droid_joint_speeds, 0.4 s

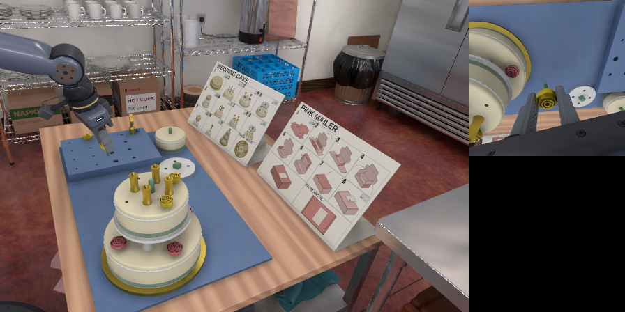R joints 9 15 90 8 60 -26, 515 -26 1030, 26 7 -96, -26 97 0, 28. Torso joints 450. Base. Camera 410 -829 1502, 44 72 -53, 88 -47 9

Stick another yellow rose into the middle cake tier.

[0.52, 0.08, -0.36, 0.06, 0.32, -0.23, 1.00, 0.000, 0.000, 0.000, 0.000]
